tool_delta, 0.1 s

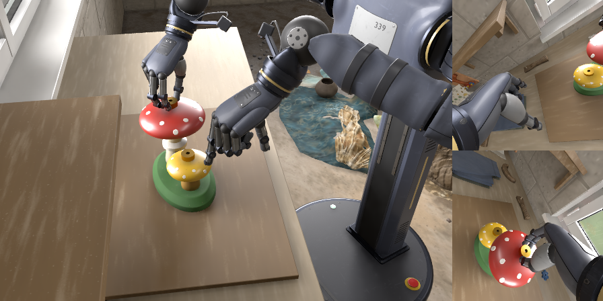R -128 576 870, -1 100 -2, -59 -2 -80, 23, tips 14 27 125, 24 66 126, 6 65 125, -10 43 56, -22 41 51. L 11 518 621, 0 100 0, 94 0 34, 62, tips 15 7 124, 15 -97 126, 6 -43 74, -10 -40 66, -22 -39 60. Base. Camera 793, -1 64 77, 100 1 0

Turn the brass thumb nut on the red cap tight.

R500501500501500548485t503505499i499497499m500499499r500499502l501500502 L500500500500500500501t500500500i499497499m499500500l500500499 B500500500
